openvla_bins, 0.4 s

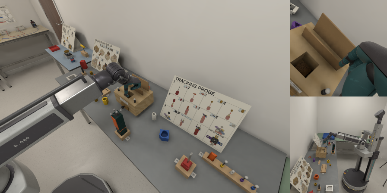R -80 -33 794, 2 73 68, 55 -58 60, 44, tips 15 4 122, 15 91 122, 7 36 86, -8 32 78, -18 32 70. Base. Camera 756, -6 -71 -70

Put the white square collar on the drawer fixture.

129 128 127 128 128 128 121 128 128 128 128 128 128 128 128 128 128 128 128 128 128 128 147 155 128
